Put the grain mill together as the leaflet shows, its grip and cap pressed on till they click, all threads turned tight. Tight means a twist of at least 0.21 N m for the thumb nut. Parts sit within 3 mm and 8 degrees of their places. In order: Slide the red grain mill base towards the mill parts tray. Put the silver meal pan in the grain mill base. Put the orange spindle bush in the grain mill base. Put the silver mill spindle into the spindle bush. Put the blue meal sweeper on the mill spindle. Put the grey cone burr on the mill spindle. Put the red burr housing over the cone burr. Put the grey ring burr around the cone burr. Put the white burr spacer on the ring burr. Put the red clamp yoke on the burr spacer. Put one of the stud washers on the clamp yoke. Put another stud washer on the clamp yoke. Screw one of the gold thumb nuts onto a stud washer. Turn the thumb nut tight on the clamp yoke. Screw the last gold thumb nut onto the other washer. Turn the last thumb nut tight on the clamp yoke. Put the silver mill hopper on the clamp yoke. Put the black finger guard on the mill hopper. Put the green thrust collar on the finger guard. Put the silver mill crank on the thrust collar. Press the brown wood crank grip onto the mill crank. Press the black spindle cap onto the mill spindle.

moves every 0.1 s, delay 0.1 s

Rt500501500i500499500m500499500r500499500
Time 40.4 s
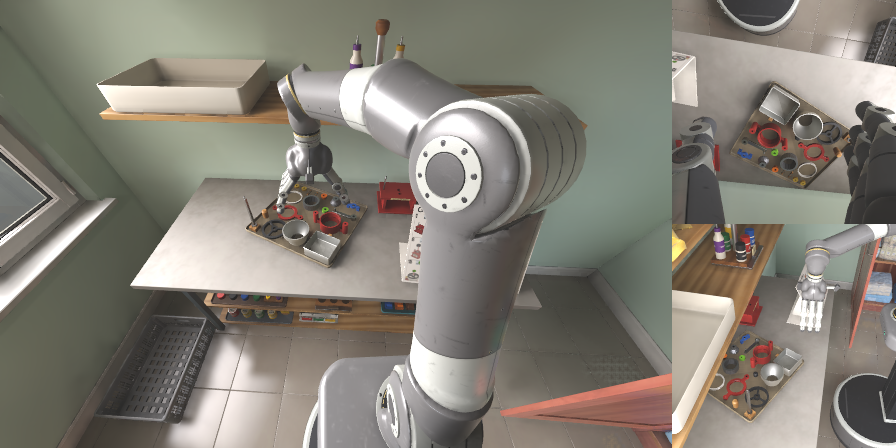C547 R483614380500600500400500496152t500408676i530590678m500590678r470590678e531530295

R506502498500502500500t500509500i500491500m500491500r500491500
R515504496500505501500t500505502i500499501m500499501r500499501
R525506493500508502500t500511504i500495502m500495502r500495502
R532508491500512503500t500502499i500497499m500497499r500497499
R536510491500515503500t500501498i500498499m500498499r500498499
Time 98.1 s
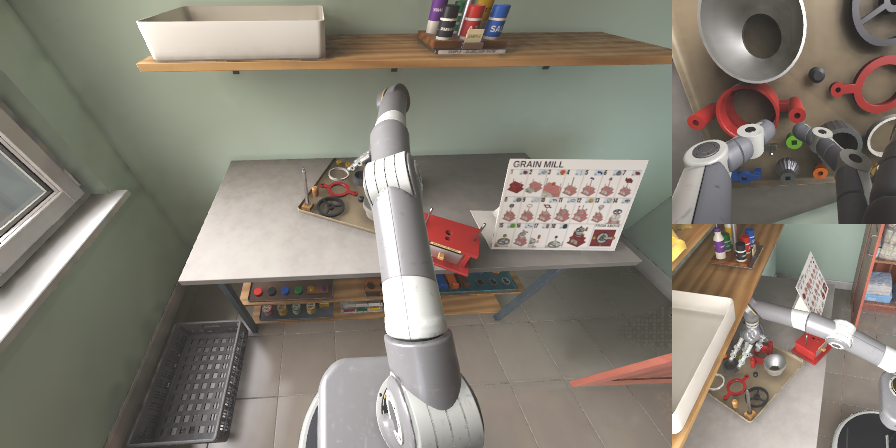C547 R543642444500600500413500549020t500477676i530624658m500520678r470624658e528574347

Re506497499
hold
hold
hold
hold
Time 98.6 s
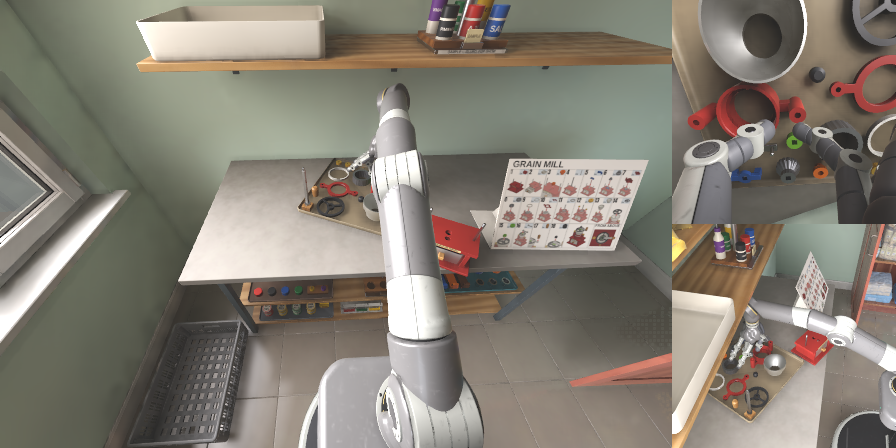C547 R543642444500600500413500549020t500477676i530624658m500520678r470624658e531573346

hold
B504500500
B516500500
B530500500
R500502502 B543500500
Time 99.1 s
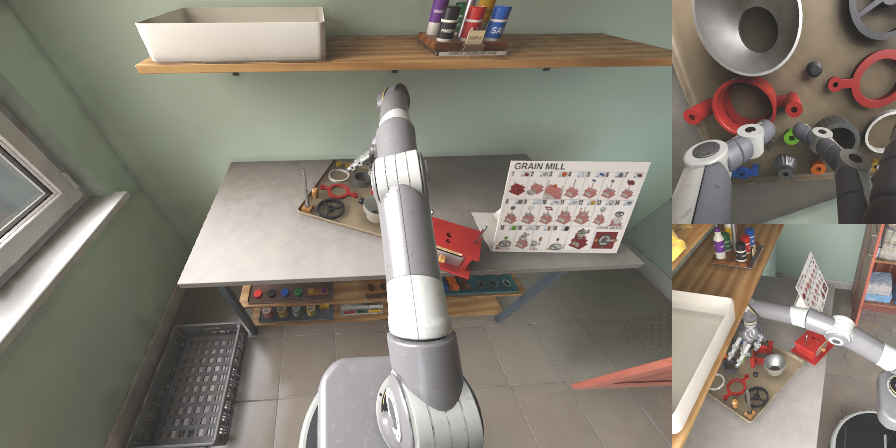C547 R543642444500600500413500549020t500477676i530624658m500520678r470624658e531573345

B552500500
B556500500
B555500500
B550500500
B541500500
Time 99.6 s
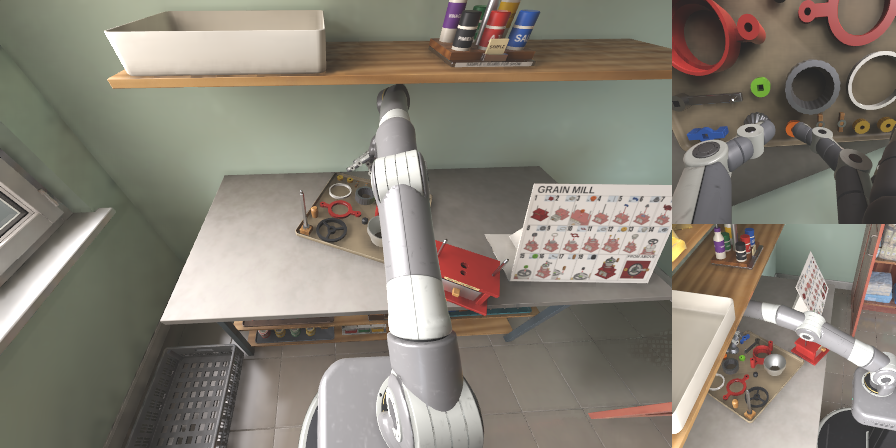C547 R543642444500600500413500549020t500477676i530624658m500520678r470624658e531573343

B529500500
B514500500
hold
hold
hold
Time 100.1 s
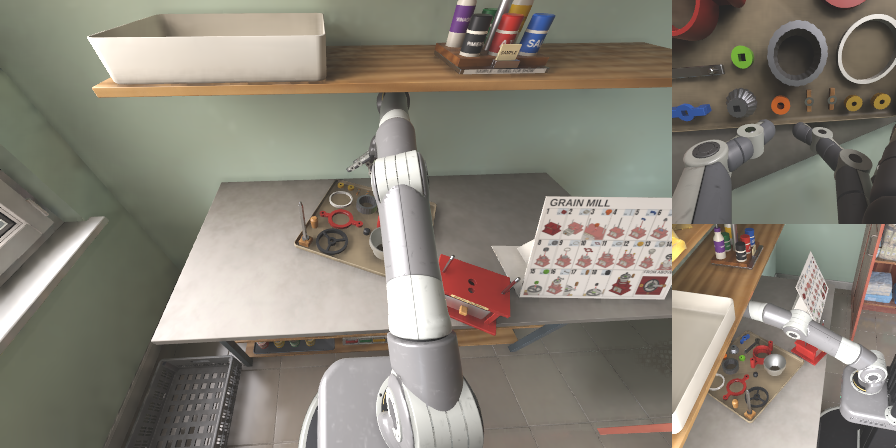C547 R544642444500600500413500549020t500477676i530624658m500520678r470624658e531573347

hold
R500508499
R500516498
R500520498
R500518498
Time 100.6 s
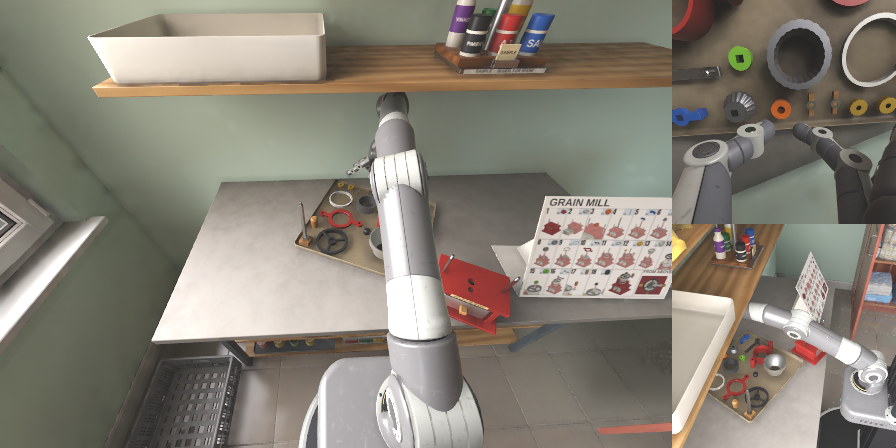C547 R543647444500600500413500549020t500477676i530624658m500520678r470624658e530573346

R500510499
hold
hold
hold
R501505499
R501511499
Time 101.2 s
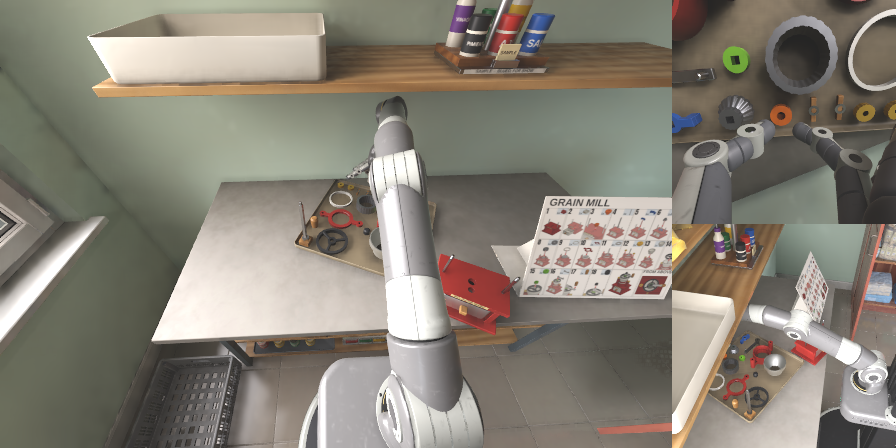C547 R544651443500600500413500549020t500477676i530624658m500520678r470624658e530573346

R500514500
R500513500
R500511500
R500508500
hold
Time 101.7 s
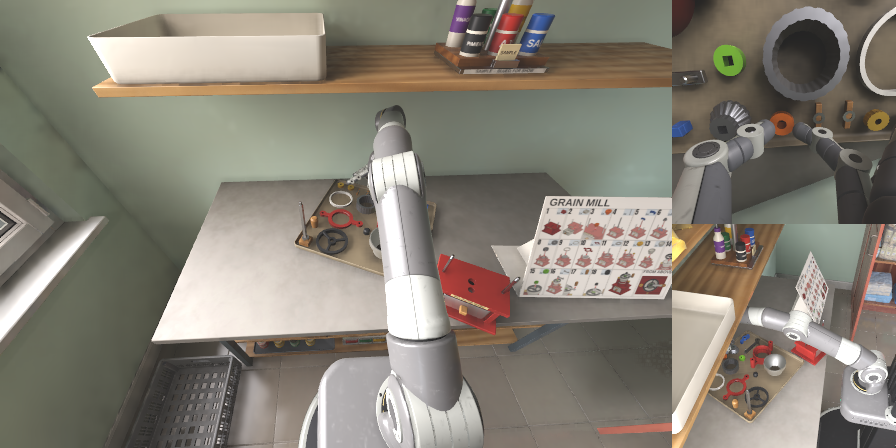C547 R544658443500600500413500549020t500477676i530624658m500520678r470624658e529574347

hold
R500500500
hold
hold
Rt500505500m500495500
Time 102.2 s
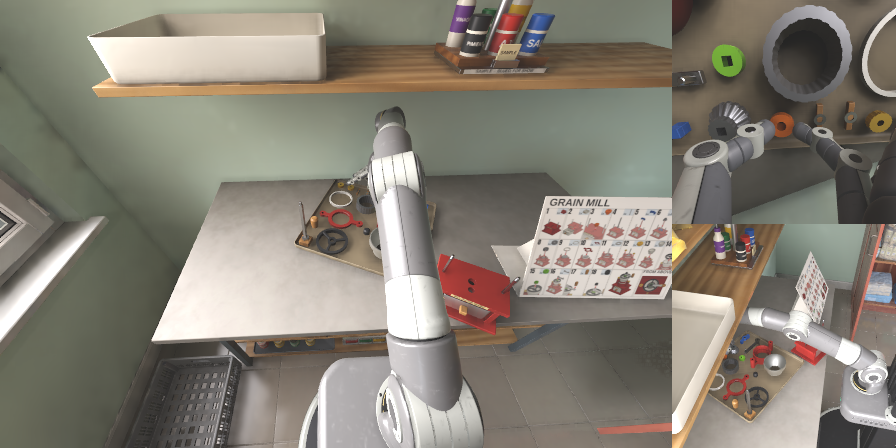C547 R544658443500600500413500549020t500477676i530624658m500520678r470624658e529574347

hold
Rm500495500
Rt500505500m500500499
Rt500505500m500501500
Rt500505500
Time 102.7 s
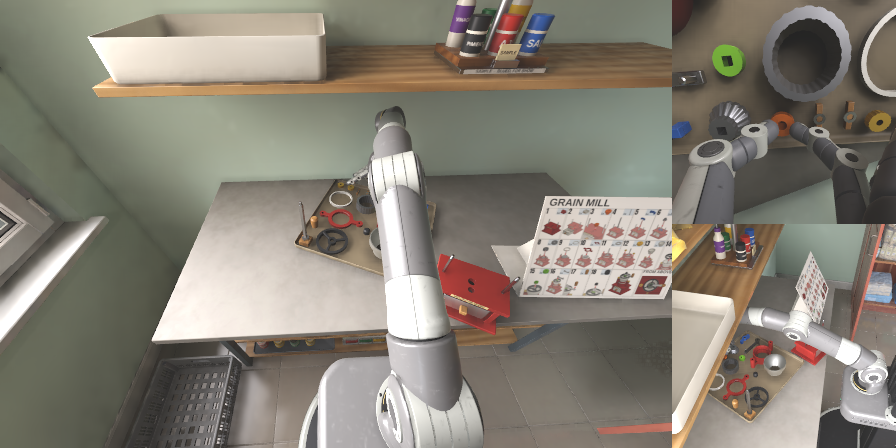C547 R544658443500600500413500549011t500483676i530624658m500517678r470624658e529574347

Rt500505500
Rt500502499i500500499m500495498
Rt500506497i500497503m500488495r500497502
Rt500509495i500493506m500482492r500493506
R500499500i500492507r500490508
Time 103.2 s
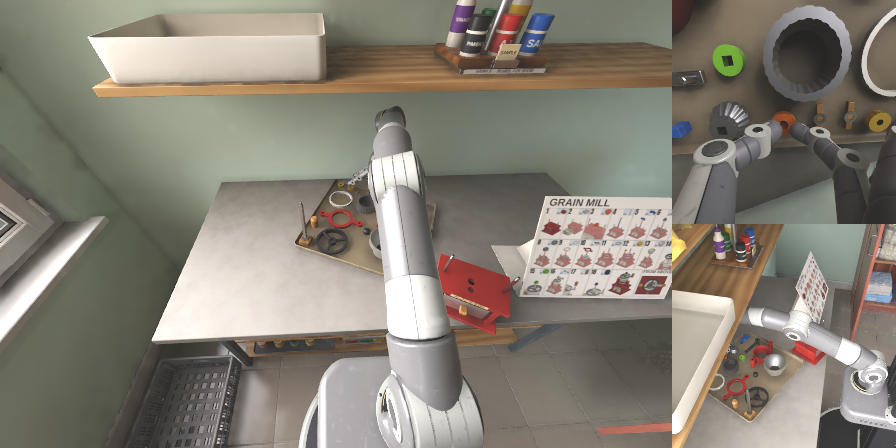C547 R544658443500600500413500549009t500485676i530621660m500517678r470621660e529574346

R500492500501501500500i500491507r500492506
R501483497502501500500i500492506m500483493r500494504
R505476489503500501500i500495504r500497502
R511475479504501501500
R517477468504501501500
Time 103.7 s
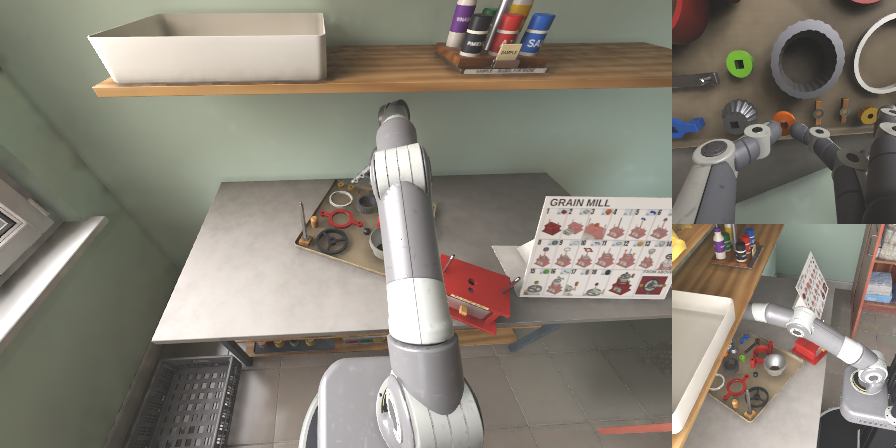C547 R545650440499600504413498550008t500485675i530609669m500517678r470606672e529568342

R520482460504501500500
R521486456503501500500i500499501r500502498e501460460
R521488455502502500500e502467462
R521489455e505472464
R521488455498501500500e507476466
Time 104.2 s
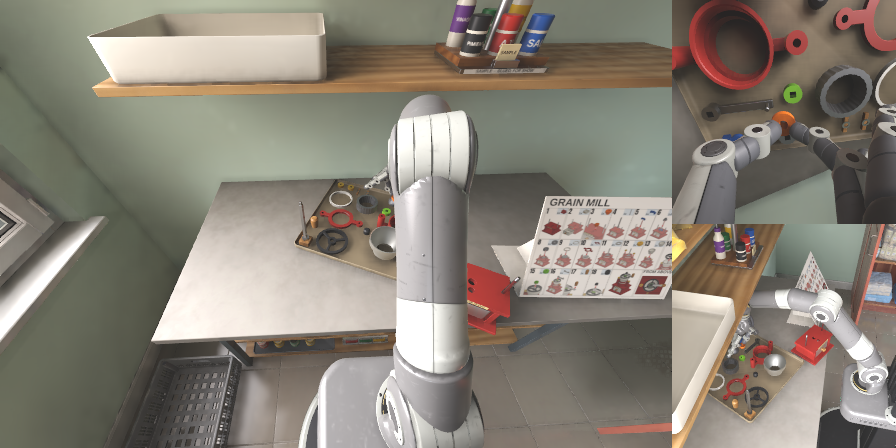C547 R556641417499599511415493552008t500485675i530608671m500517678r470603674e530544321

R520487455497501500500e507479468
R519488455497501500500e507481468
R519488455497501500500e507484468
R519488455497501500500
R519488455496501499500
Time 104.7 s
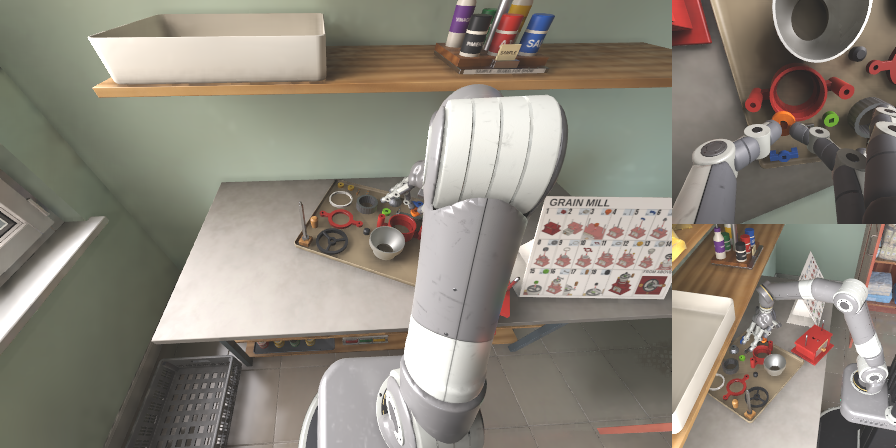C547 R567635392499600508416494553008t500485675i530606671m500517678r470602674e534532301

R519488454496501499500
R519489454
R520491454497501500500
R520492454496501500500
R518494457
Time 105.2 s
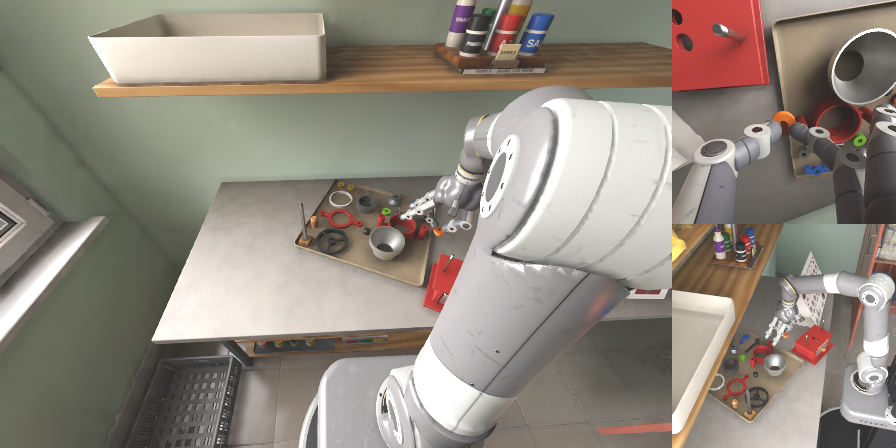C547 R577629366499600505416497555008t500485675i530606671m500517678r470602674e539526280

R515495464
R514497467498500500500
R516500463497500499500
R518503458
R517508461498501500500
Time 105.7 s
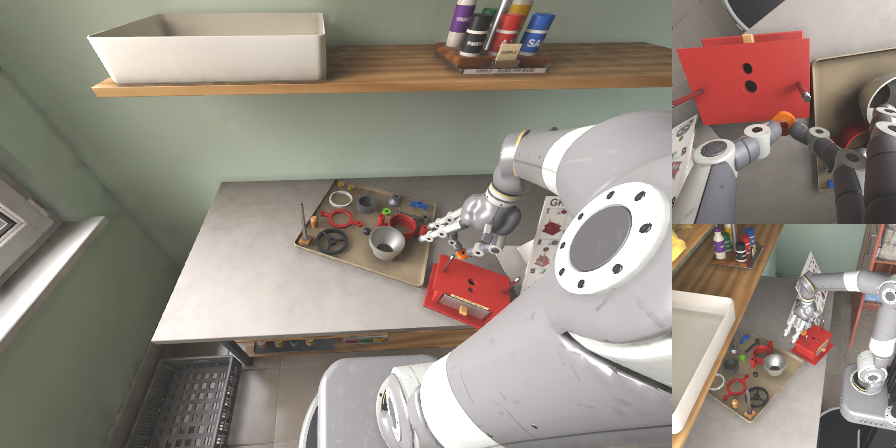C547 R586628344500600502416499554008t500485675i530606671m500517678r470602674e542524263

R512513471
R507516484
R503514493
R501508499
R500502500
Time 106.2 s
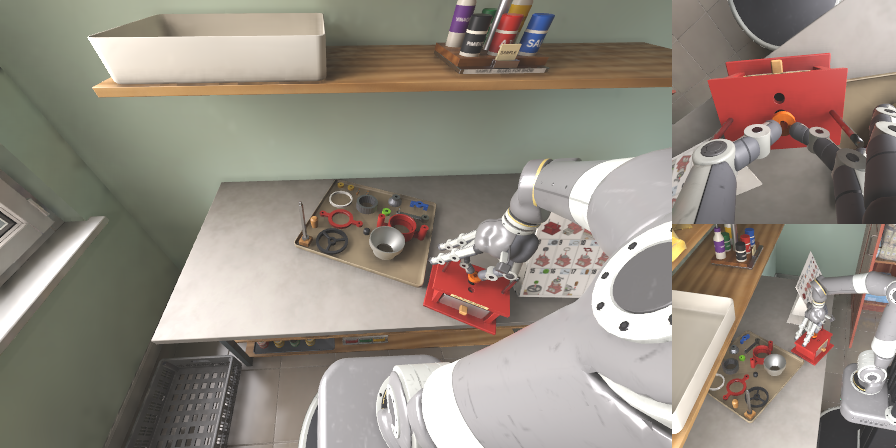C547 R591635333499600500417499555008t500485675i530606671m500517678r470602674e543524256

hold
hold
R500501500
R502502500
R502503500500499499500
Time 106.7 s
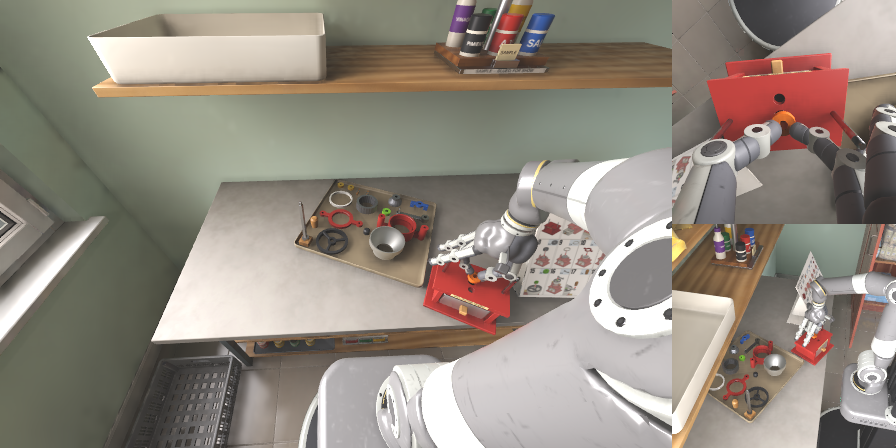C547 R591635333500600500417500555008t500485675i530606671m500517678r470602674e543524257

R502504500
R501504500
R500504500499500500500
R500505500
R500505500
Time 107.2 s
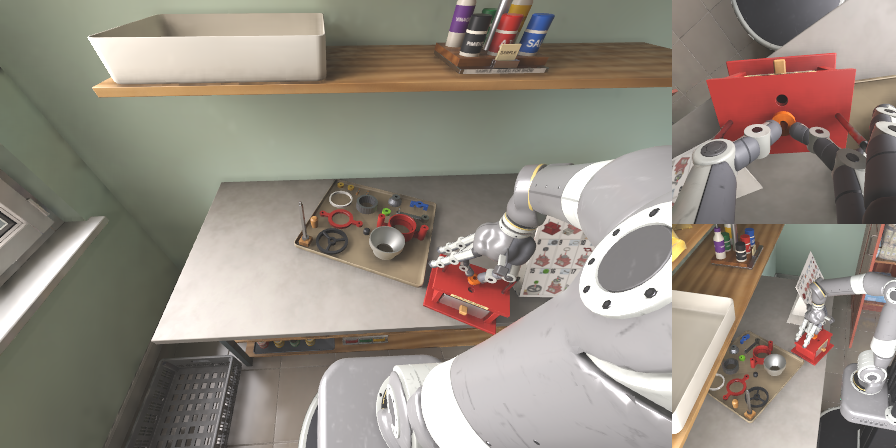C547 R591638333501600499416501554008t500485675i530606671m500517678r470602674e543524259

R500505499
R500504500
R500504500
hold
hold
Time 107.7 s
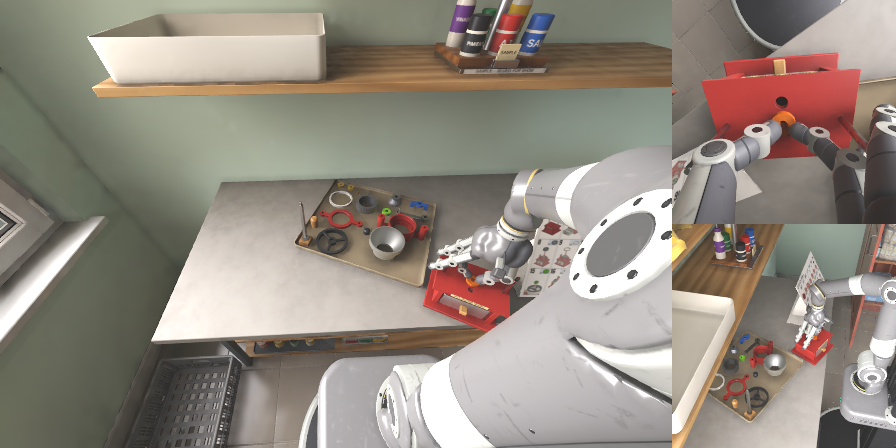C547 R591640333500600499416501554008t500485675i530606671m500517678r470602674e543524261

R500499500r500506497
Rt500507497i500505497m500487495
R500499500t500499499i500510493m500495498r500512492
R500497500t500493500i500515488m500503500r500516488
R500489500t500492501m500505501r500512491
R499480500500501500500t500492501i500509492m500506501
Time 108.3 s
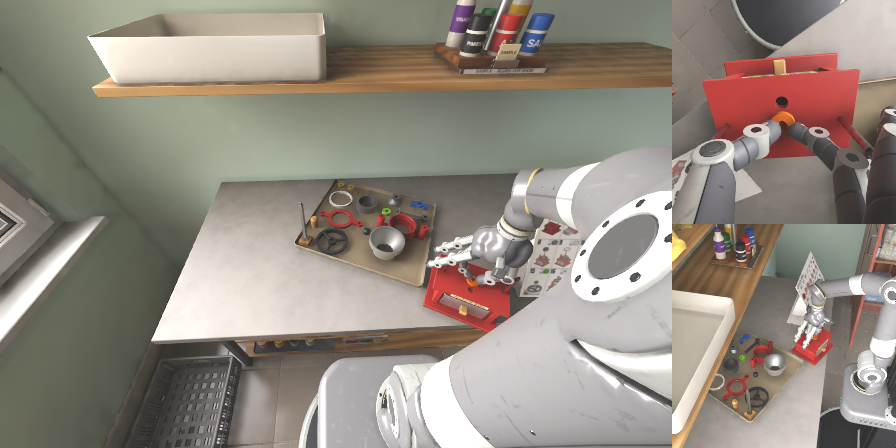C547 R591639333501600499416501554009t500483675i530615665m500516677r470613667e543524260

R495470501499505500500t500496501r500505496
R489464502498510500500t500498500i500507494
R477464505498514501500i500507494r500505496
R465468508497517501500i500503497r500505495
R457475510497518501500i500504496r500504496
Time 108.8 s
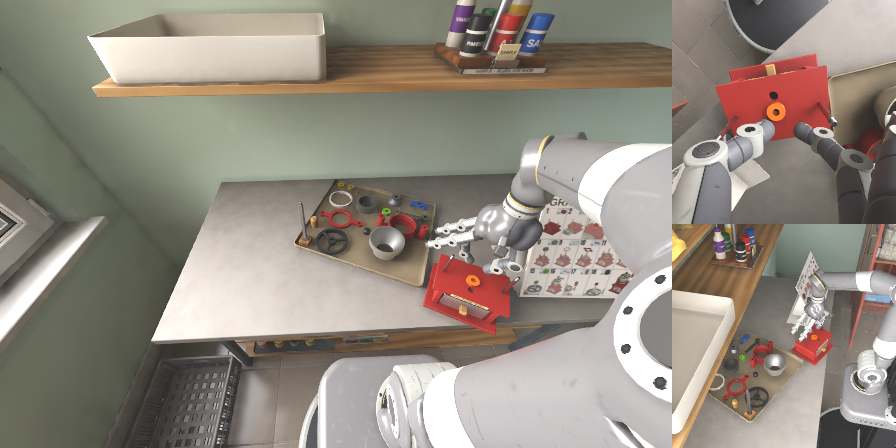C547 R586623334500600498424501565022t500477676i530621660m500521678r470620661e543525251

R453482512498517501500i500502498
R451488513499517502500t500503499i500501499m500495498r500504497
R450493515499517503500t500502500i500501499m500498500r500505496
R450497516500516503500t500504499i500499501m500495499r500503497
R451499517501515504500t500507498i500493506m500491497r500498502
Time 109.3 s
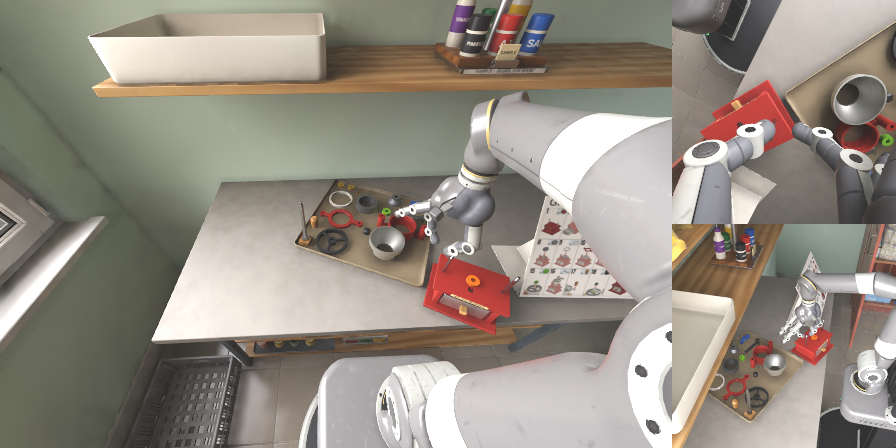C547 R560613340497600495450503587018t500478675i530624658m500519677r470623659e541525249

R452501518501516504500t500500501i500501500m500501501r500502498
R452503519501516505500t500498501
R452504520502516505500
R453504521503516506500
R454504523503516507500m500501500
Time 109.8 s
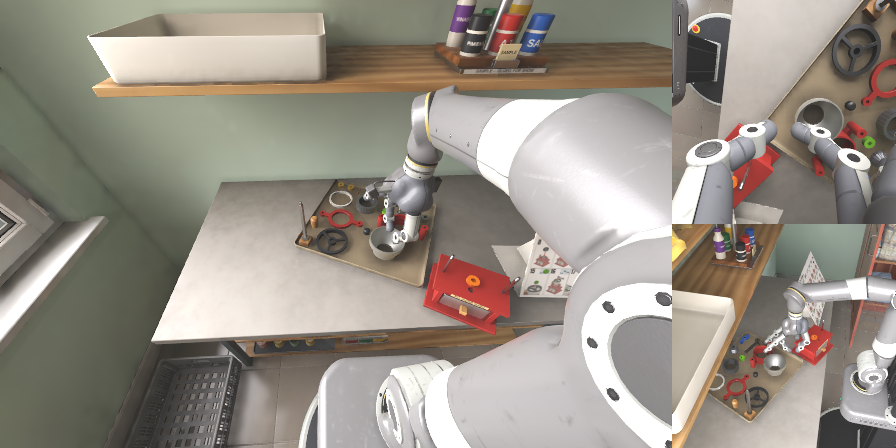C547 R533614351490599499479499598016t500479676i530624658m500519678r470624657e540524255

R455505525503516507500
R456504526503516508500
R456503526504516508500
R457502527504515509500
R457502527504515509500
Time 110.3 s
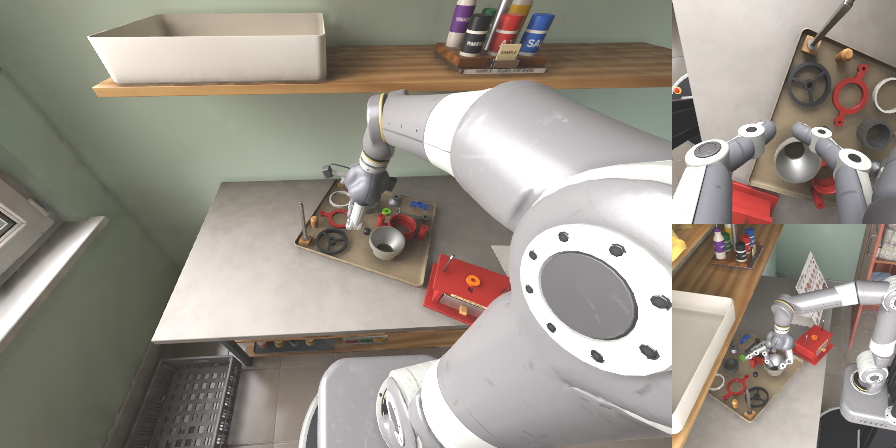C547 R507616364479597508511494599018t500479676i530624657m500520678r470625657e537524264

R457502527504513509500
R456503525503511509500
R460505522503509507500
R465507519503507505500
R474507514502505504500
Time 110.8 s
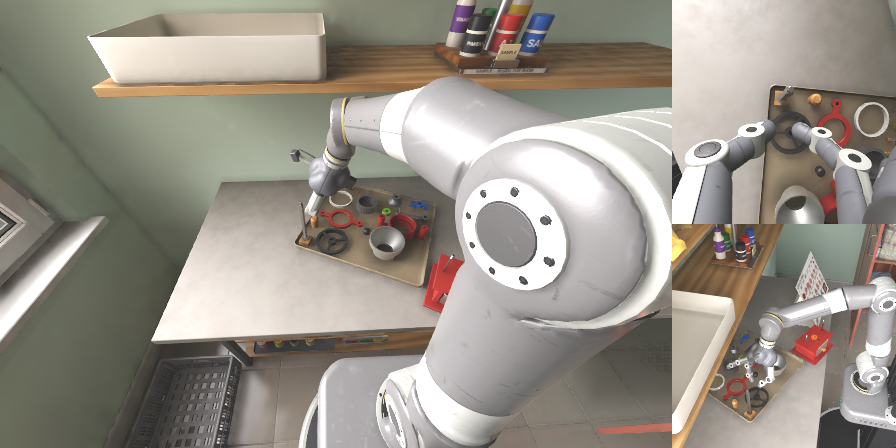C547 R483618378468593518535494594018t500479676i530624657m500520678r470625657e533525275

R482507510502503503500
R491504505
R497501501
R501500500501500501500
R501500501
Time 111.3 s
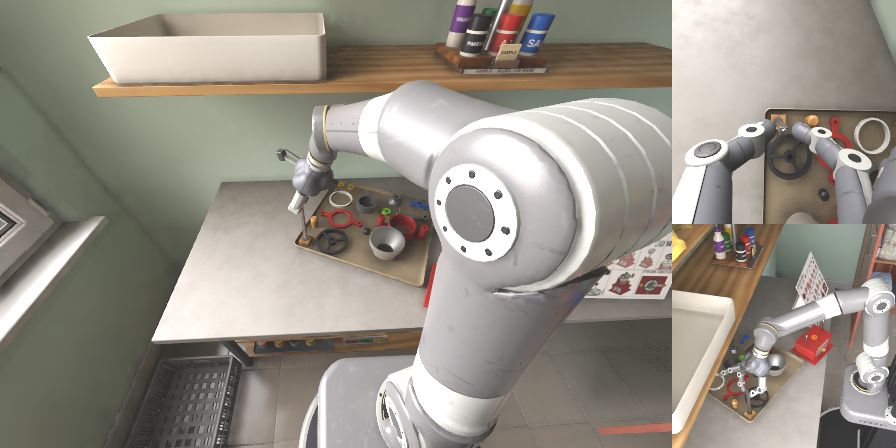C547 R474621383465591522540493591018t500479676i530624657m500520678r470625657e531526280

hold
hold
hold
R501508500500498500500
R501516501499497500500
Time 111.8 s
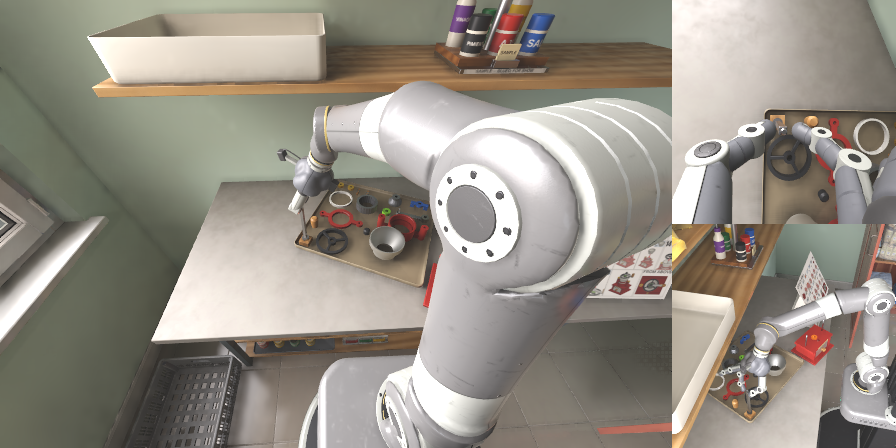C547 R474621383465591522540493592018t500479676i530624657m500520678r470625657e531526280

R500520501499498500500
R500521500
R500517499
R500513500
R500507500
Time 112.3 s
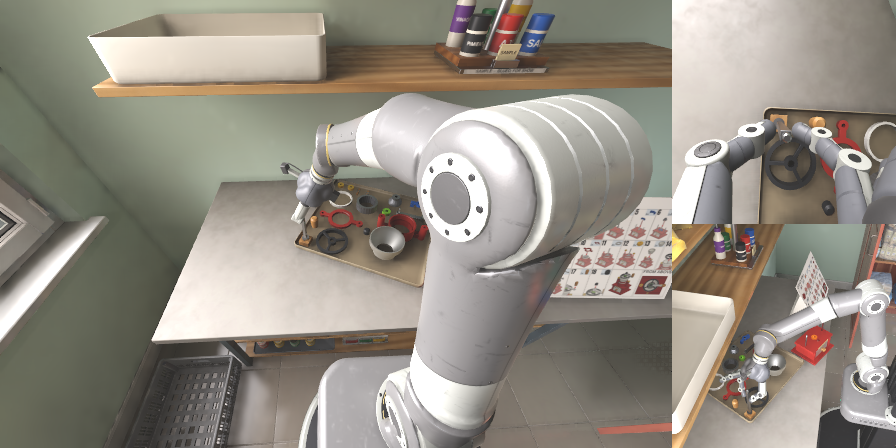C547 R474631383464591520537494593018t500479676i530624657m500520678r470625657e530527284

hold
hold
hold
Rt500504500m500496500
Rt500505500m500495500
Rt500505500m500495500
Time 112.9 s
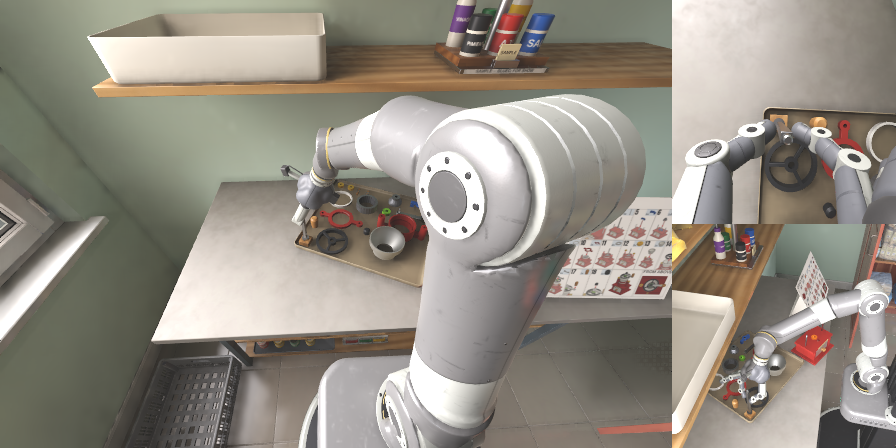C547 R474632383464591520537494593015t500480676i530624657m500518678r470625657e529527285

Rt500505500m500495500
Rt500505500m500495500
Rt500501500m500499500
Rt500507497i500497503m500488495r500496503
Rt500513494i500493506m500478489r500493506
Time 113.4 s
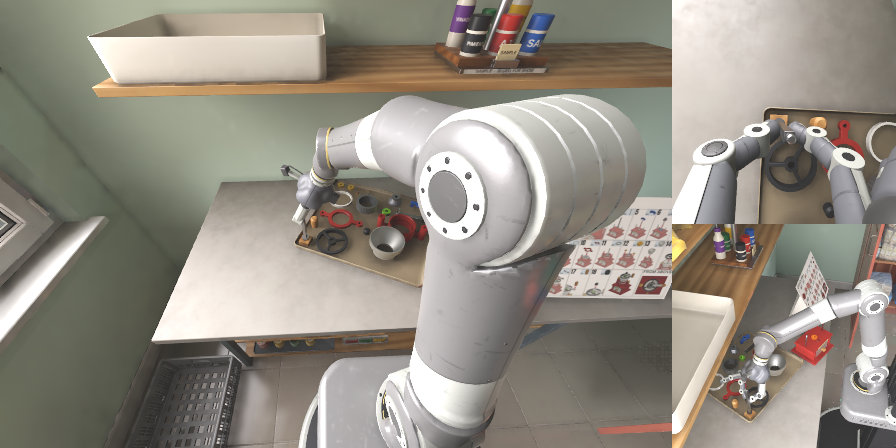C547 R474632383464591520537494593007t500484676i530624657m500515679r470625657e529527285

R500499500t500518491m500471485r500493506
R500492500501499500500i500492506r500492506
R501484500t500518492i500492506r500492506
R505476498t500518492i500492506r500492506
R512471497500501499500i500492505r500492505
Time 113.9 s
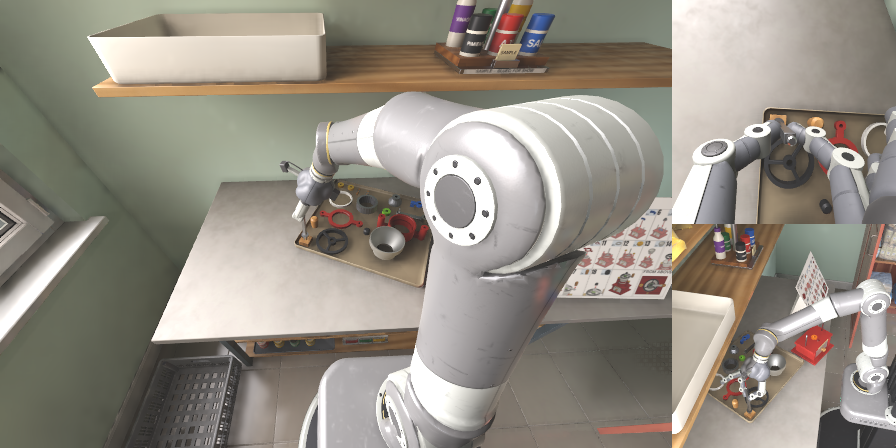C547 R474628383464591521536493593004t500486675i530614666m500513678r470614666e530527283

R525472493i500492505r500492505
R538477490i500492505r500492505
R545481489500501500500i500492505r500492505
R547484490i500493504r500492504
R547486489500501499500
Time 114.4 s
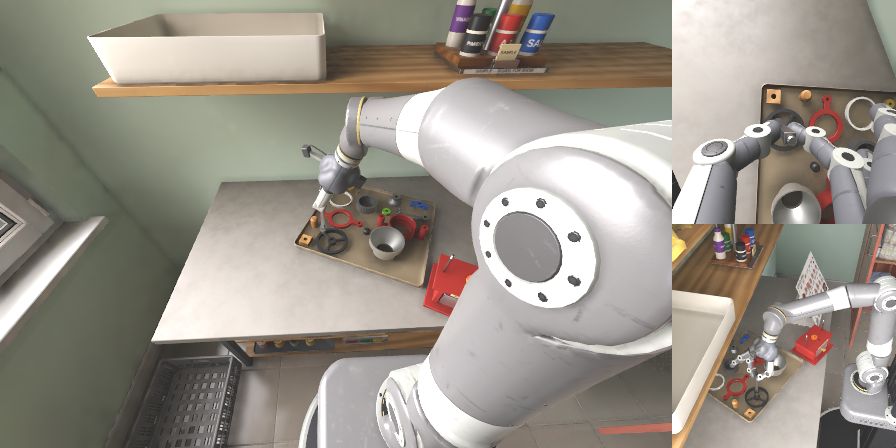C547 R492614378465591522538492592004t500486675i530602673m500513678r470602673e535524271

R548487490
R549489490i500498501r500496501
R549490490499501500500
R549490489
R548490488
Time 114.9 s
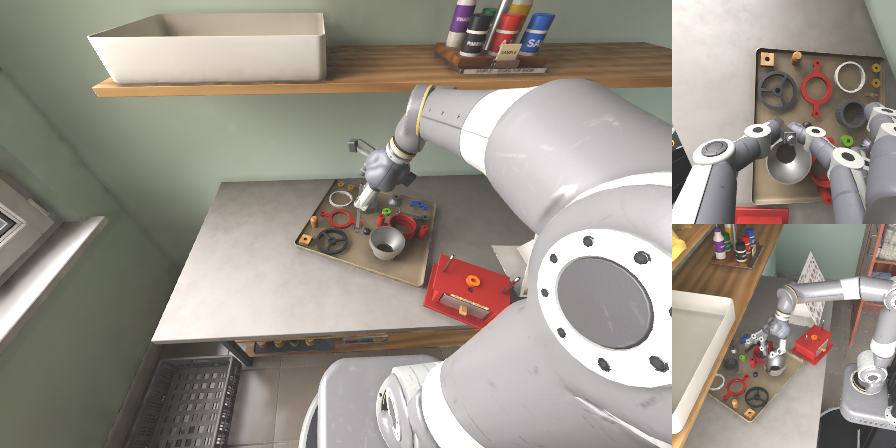C547 R519608373466591523540492591004t500486675i530598675m500513678r470594676e538524261

R548491488
R548491488500501499500
R549492487
R548492485
R547493484499501500500
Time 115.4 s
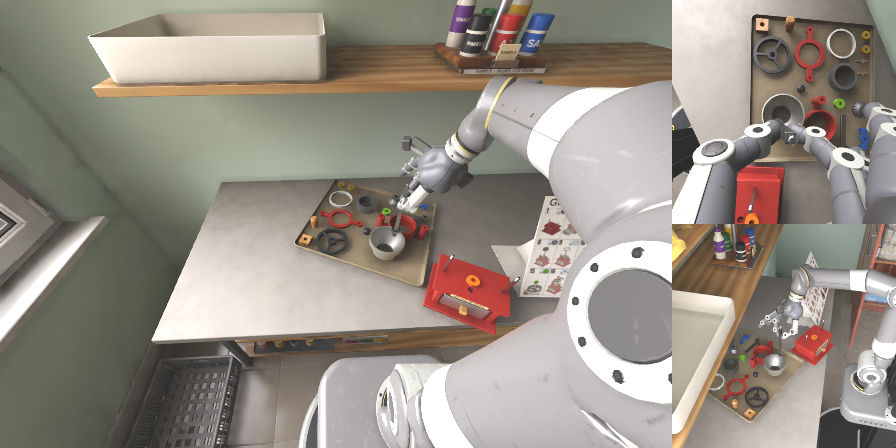C547 R546603365466591524540491591004t500486675i530598675m500513678r470594676e540524256

R547494483
R546494481e505500500
R545495478
R544496475
R542498473499501500500
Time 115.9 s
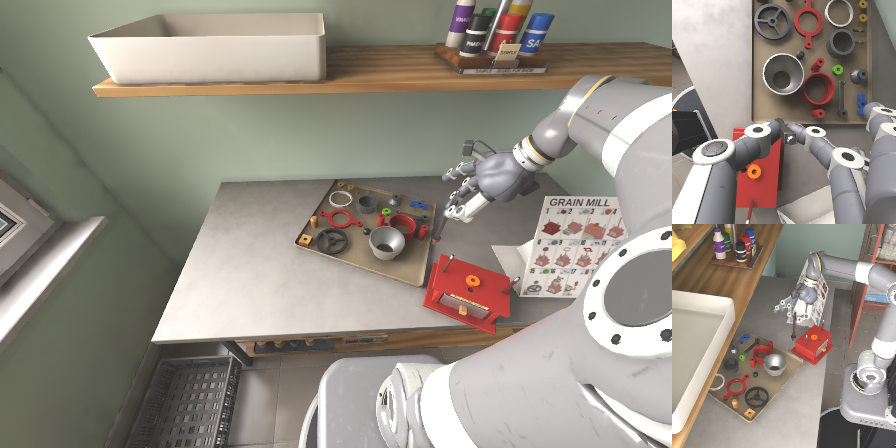C547 R572600354466591524541492591004t500486675i530598675m500513678r470594676e541524256

R538500470
R535503467499501500500
R527506467
R519510470
R510513480
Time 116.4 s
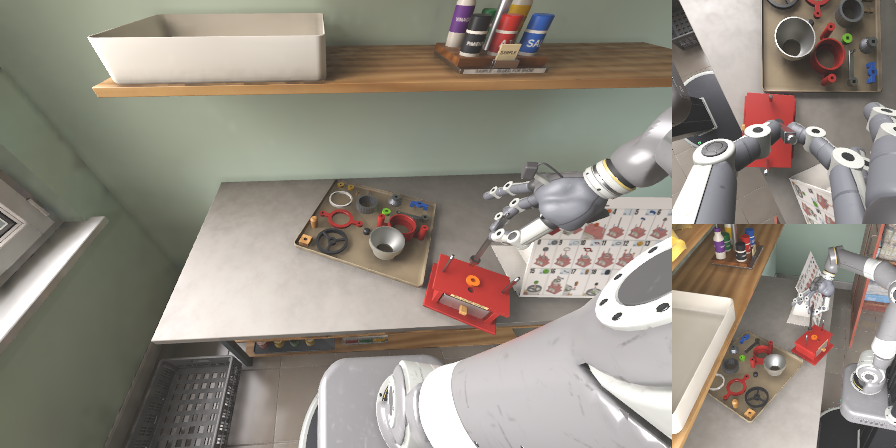C547 R590602337466591524543492590004t500486675i530598675m500513678r470594676e542524254

R505514490499500500500
R501510497
hold
hold
R500499500
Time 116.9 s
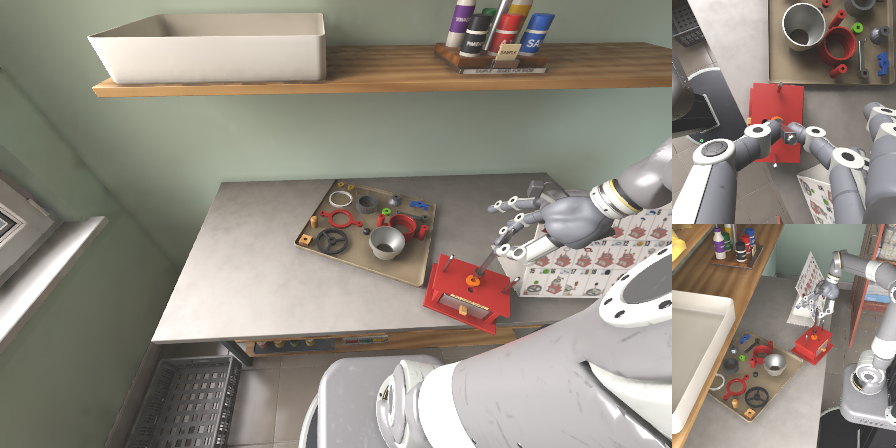C547 R592607332466591523543493590004t500486675i530598675m500513678r470594676e542524254

hold
R500501499500502500500
R499503498501504500500
R499504497501504499500
R499504497501503499500
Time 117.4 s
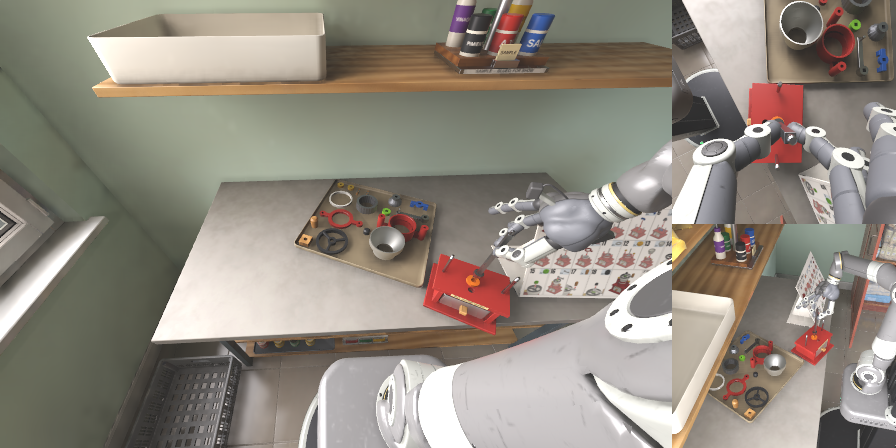C547 R592608332467591525546492588004t500486675i530598675m500513678r470594676e542525252

R499504499
R500504500
R500505500500500500500
R500505500
R500504500
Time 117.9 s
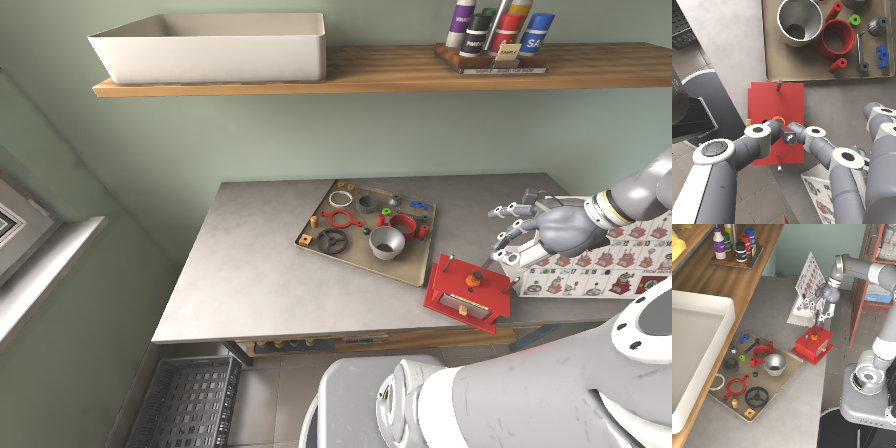C547 R592610331468591526548492587004t500486675i530598675m500513678r470594676e541525251

R500504500
R500505500
R500505500
R500504500
R500504499
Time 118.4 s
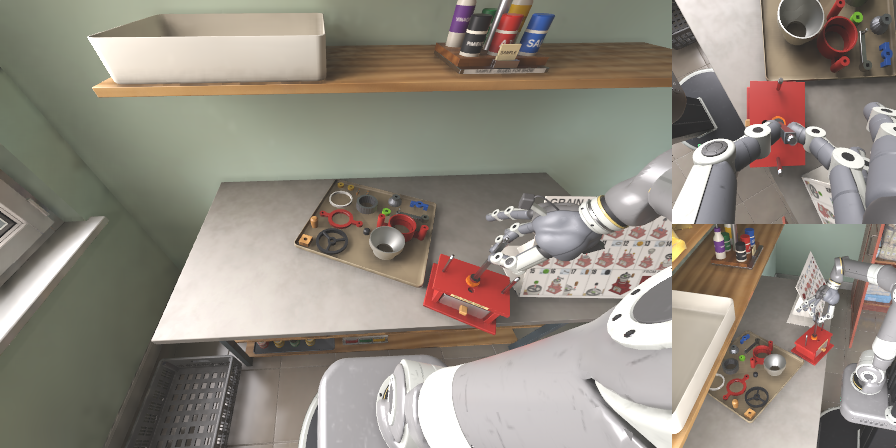C547 R592613331468591526548492587004t500486675i530598675m500513678r470594676e541525252

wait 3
Rt500509497m500485494
R500499500t500499500m500499500
Rt500499500m500501500
R500497500t500498500m500503500
R500489500t500497499m500503499
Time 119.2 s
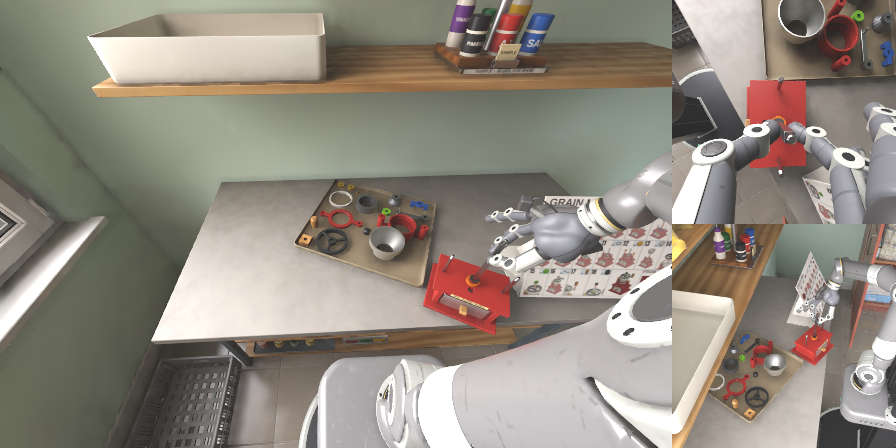C547 R592614331468591526548492587007t500484676i530598675m500514679r470594676e541525252

R500480500t500492499i500508496m500508499r500509496
R500472501500500499500t500491500i500515491m500508500r500519490
R498469503499500497500i500516490r500518490
R490478510497500493500i500513491r500516490
R482491520496500489500i500513490m500501500r500513491
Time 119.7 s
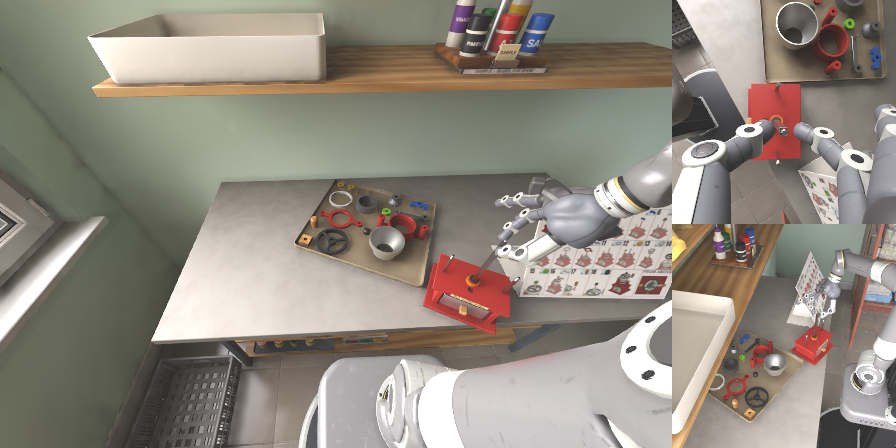C547 R592602332470592526548491587023t500476676i530610669m500522678r470609668e540525248

R477505531495500486500i500510492r500510492
R475515538495500485500i500508493r500507494
R477522542495500486500t500503499i500502498m500495498r500502498
R482525542496500488500t500502500i500502498m500498500r500504496
R486528542497500489500t500504499i500499501m500494498r500503497
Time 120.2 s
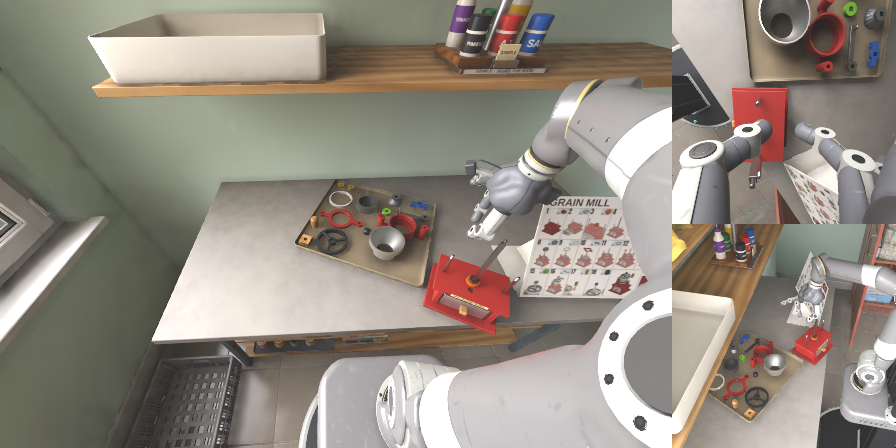C547 R581606349494598517545488588025t500474676i530623658m500523678r470620661e539525251

R490529540497500489500t500508497i500493506m500489496r500499500
R494526535497499491500t500501500i500501500m500498500r500504496
R497522530497499493500t500498501m500504502r500503497
R500523531497500493500i500505496r500504496
R500526536497500492500t500498501
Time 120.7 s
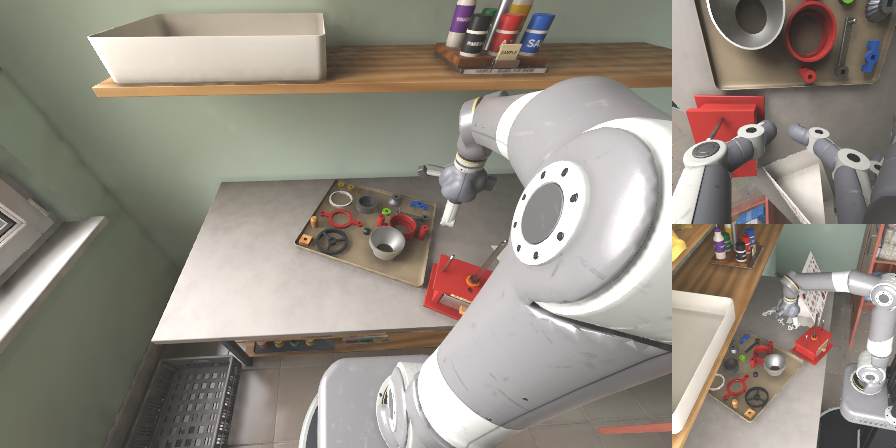C547 R576620369512599509542487590015t500479675i530622659m500517676r470617663e540525272

R502529540497500492500
R504529542496499492500
R505528543496499492500r500506495
R505526545496499492500
R505523546496499493500
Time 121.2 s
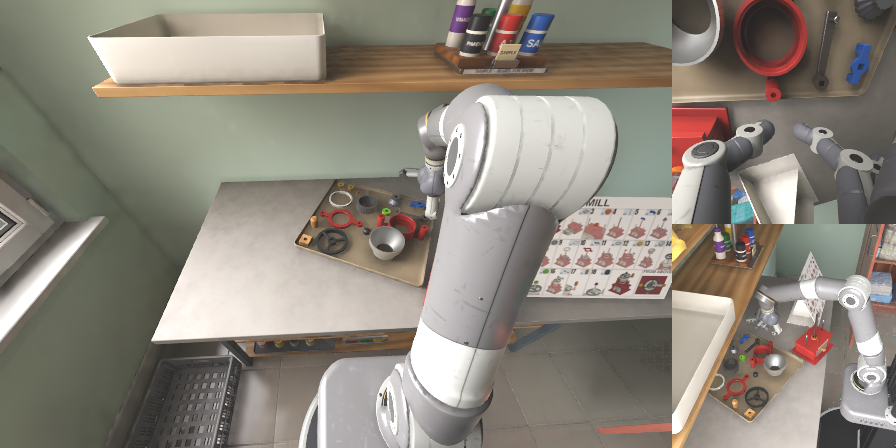C547 R578635391527596501540488591021t500477676i530625657m500521678r470616665e539532301

R503520547496499493500r500505496
R499518548496500494500r500505496
R495517547496500495500r500505496
R493517542496499497500r500504496
R493516535498499498500r500503497
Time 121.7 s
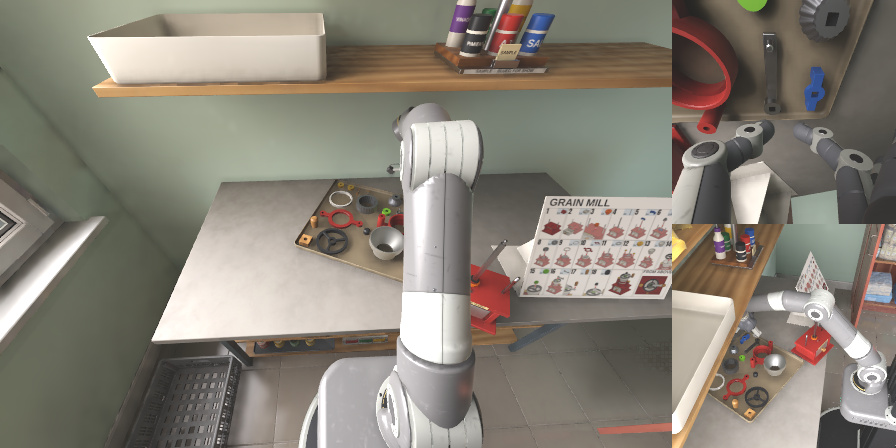C547 R578646417537592492539492592021t500477676i530625657m500521678r470622660e536552330

R495515526499499499500
R497512517
R499507508500500499500
hold
hold
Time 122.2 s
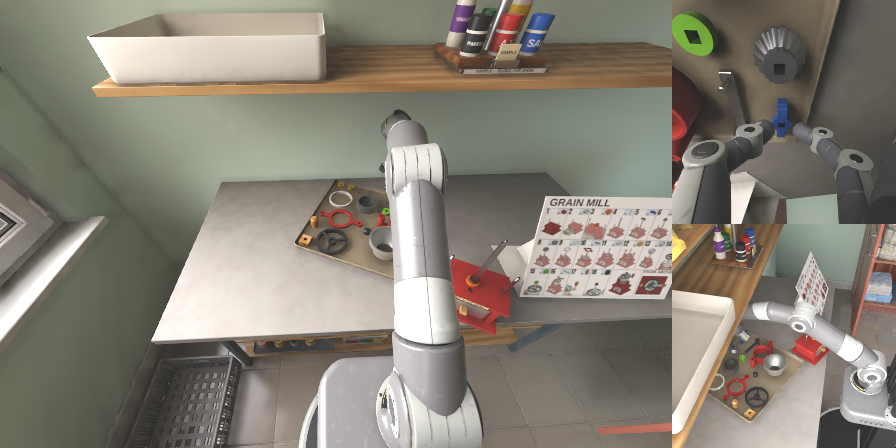C547 R575653430539591489538495593021t500477676i530625657m500521678r470624657e535567343

hold
R501508500
R500516500501499501500
R500517500
R500512499
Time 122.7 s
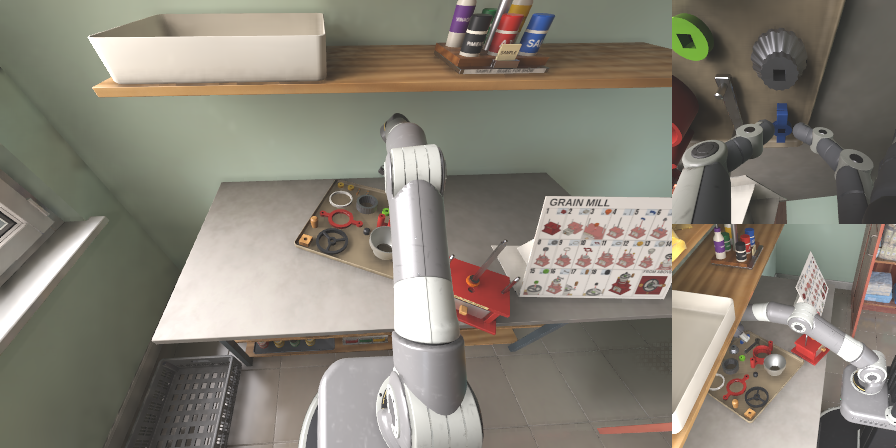C547 R576657430539591490537495593021t500477676i530625657m500521678r470625657e535567343

R500507499
hold
hold
hold
Rt500504500m500496500
hold
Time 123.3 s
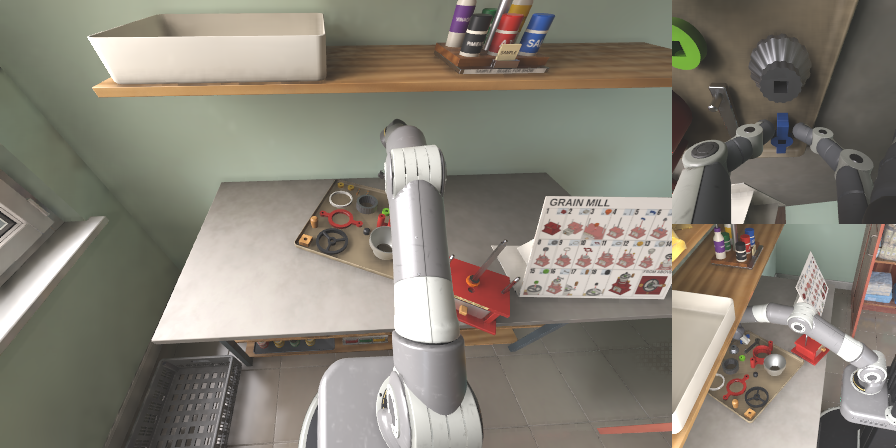C547 R576660430539592490537494593021t500477676i530625657m500521678r470625657e535568343

Rt500504500m500496500
Rt500504500m500495500
Rt500504500
Rt500501500m500499500
Rt500503499i500499501m500494498r500498501
Rt500507497i500495504m500488495r500493506
Rt500511495i500492507m500483492r500493506
